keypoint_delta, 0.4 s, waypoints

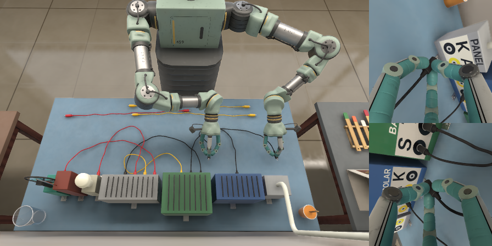R 121 927 298, -2 62 -79, 18 78 60, 8, tips 0 -10 145, 13 4 145, -11 4 145. L 423 927 298, 14 62 -77, 10 -78 -62, 8, tips 0 10 145, 13 -4 146, -12 -3 146. Base. Camera 1007, 1 90 44, 100 -1 0

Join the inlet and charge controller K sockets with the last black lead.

R509522451541503504538490495t500503499i488497494m512497494 L505522454465502499470491489t500498499i487503494m513502494 B500500500
